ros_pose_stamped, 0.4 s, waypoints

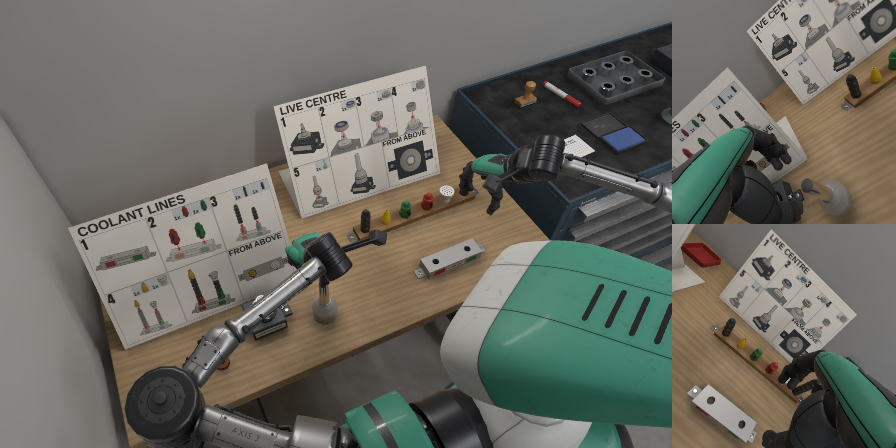R 450 -242 1095, -1 0 -100, 100 10 -1, 58, tips 14 10 124, 24 83 125, 6 83 125, -10 40 66, -21 39 59. L 463 131 1037, 0 0 -100, -100 0 0, 42, tips 14 -18 125, 24 -75 125, 7 -75 125, -10 -41 66, -22 -39 59. Base. Camera -101 337 1932, 57 -25 -78, -42 -91 -1
right_pose: {position: {x: 0.4505, y: -0.2422, z: 1.0948}, orientation: {x: -0.672, y: -0.741, z: 0.004, w: 0.004}}
right_gripper: {position: 0.0577}
right_thumb: {thumb_x: 0.0144, thumb_y: 0.0103, thumb_z: 0.1241}
right_index: {index_x: 0.0237, index_y: 0.0827, index_z: 0.1251}
right_middle: {middle_x: 0.0063, middle_y: 0.0833, middle_z: 0.1249}
right_ring: {ring_x: -0.0099, ring_y: 0.0402, ring_z: 0.0657}
right_little: {little_x: -0.0214, little_y: 0.0387, little_z: 0.0593}
left_pose: {position: {x: 0.4625, y: 0.1308, z: 1.0367}, orientation: {x: -0.705, y: 0.709, z: -0.001, w: 0.001}}
left_gripper: {position: 0.0424}
left_thumb: {thumb_x: 0.0144, thumb_y: -0.0179, thumb_z: 0.1246}
left_index: {index_x: 0.0236, index_y: -0.0751, index_z: 0.1249}
left_middle: {middle_x: 0.0067, middle_y: -0.0754, middle_z: 0.1253}
left_ring: {ring_x: -0.0102, ring_y: -0.0406, ring_z: 0.0655}
left_little: {little_x: -0.0217, little_y: -0.0393, little_z: 0.0592}
base: {forward: 0.0000, left: 0.0000, turn_left: 0.000}

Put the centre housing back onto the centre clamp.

right_pose: {position: {x: 0.4505, y: -0.2419, z: 1.0951}, orientation: {x: -0.672, y: -0.741, z: 0.003, w: 0.004}}
right_thumb: {thumb_x: 0.0145, thumb_y: 0.0103, thumb_z: 0.1242}
right_index: {index_x: 0.0237, index_y: 0.0831, index_z: 0.1251}
right_middle: {middle_x: 0.0063, middle_y: 0.0833, middle_z: 0.1248}
right_ring: {ring_x: -0.0099, ring_y: 0.0401, ring_z: 0.0653}
right_little: {little_x: -0.0211, little_y: 0.0387, little_z: 0.0593}
left_pose: {position: {x: 0.4590, y: 0.1210, z: 1.0365}, orientation: {x: -0.705, y: 0.709, z: -0.001, w: 0.000}}
left_gripper: {position: 0.0420}
left_thumb: {thumb_x: 0.0145, thumb_y: -0.0180, thumb_z: 0.1247}
left_index: {index_x: 0.0236, index_y: -0.0752, index_z: 0.1249}
left_ring: {ring_x: -0.0102, ring_y: -0.0406, ring_z: 0.0654}
left_little: {little_x: -0.0215, little_y: -0.0394, little_z: 0.0593}
